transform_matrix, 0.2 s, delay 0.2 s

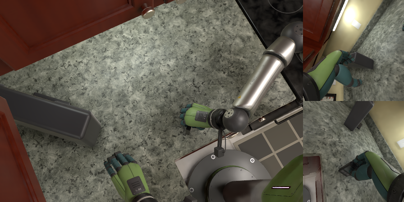R 422 80 992, 2 -3 -100, 86 51 0, 11, tips 17 40 124, 22 67 126, 4 66 128, -12 76 122, -27 78 109. L 438 358 1219, 34 20 -92, -88 42 -24, 70, tips 15 -5 125, 21 -89 125, 4 -89 125, -12 -90 122, -28 -92 108. Camera 363 323 2127, 19 -17 -97, -68 -74 0
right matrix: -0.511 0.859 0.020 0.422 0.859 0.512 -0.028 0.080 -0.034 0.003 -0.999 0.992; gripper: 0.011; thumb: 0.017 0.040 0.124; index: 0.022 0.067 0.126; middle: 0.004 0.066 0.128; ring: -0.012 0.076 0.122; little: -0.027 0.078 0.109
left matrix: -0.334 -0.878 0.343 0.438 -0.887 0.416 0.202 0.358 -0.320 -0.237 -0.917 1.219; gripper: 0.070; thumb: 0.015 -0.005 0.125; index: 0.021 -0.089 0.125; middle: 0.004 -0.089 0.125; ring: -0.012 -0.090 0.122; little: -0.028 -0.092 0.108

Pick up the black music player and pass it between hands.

right matrix: -0.522 0.852 0.020 0.424 0.852 0.523 -0.028 0.081 -0.034 0.003 -0.999 1.005; gripper: 0.000; thumb: 0.016 0.053 0.120; index: 0.021 0.060 0.125; middle: 0.004 0.060 0.126
left matrix: -0.341 -0.875 0.344 0.439 -0.882 0.425 0.205 0.356 -0.325 -0.234 -0.916 1.218; gripper: 0.069; thumb: 0.015 -0.004 0.125; index: 0.021 -0.089 0.126; little: -0.027 -0.092 0.108
